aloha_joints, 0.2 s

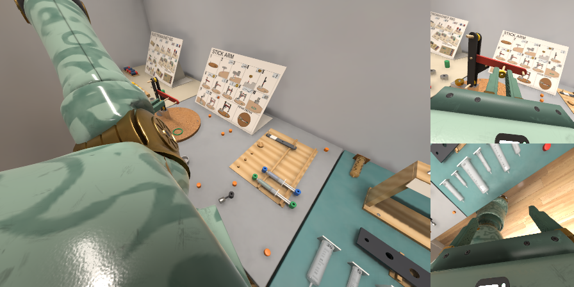R joints 126 58 -76 134 -106 131 -146, 346 -222 254, 0 0 -100, 0 -100 0, 110. L joints 36 124 -124 125 -29 -126 44, 167 636 159, 81 58 4, 58 -81 1, 16. Torso joints 203. Base. Head 66 46. Camera 161 74 457, 28 64 -72, 91 -41 0
[0.626, 2.158, -2.170, 2.174, -0.501, -2.196, 0.772, 0.14, 2.206, 1.014, -1.322, 2.347, -1.844, 2.291, -2.546, 1.00, 0.203, 0.000, 0.000, 0.000, 1.151, 0.800]

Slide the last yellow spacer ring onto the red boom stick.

[0.631, 2.166, -2.156, 2.206, -0.471, -2.185, 0.744, 0.09, 2.206, 1.014, -1.321, 2.347, -1.843, 2.290, -2.546, 1.00, 0.203, 0.000, 0.000, 0.000, 1.151, 0.800]
